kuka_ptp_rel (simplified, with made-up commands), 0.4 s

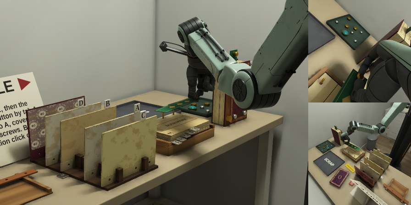R joints -15 32 82 -26 -92 48, 737 100 114, -3 5 -100, 78 -63 -6, 3, tips 23 40 128, 25 70 130, 8 54 76, -14 51 67. Torso joints 653. Base. Camera -849 543 535, 95 -18 -26, -18 -98 1

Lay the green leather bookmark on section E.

PTP_REL {A1 0.91, A2 0.15, A3 -2.39, A4 -0.64, A5 2.35, A6 0.43}
GRIP(0.0)
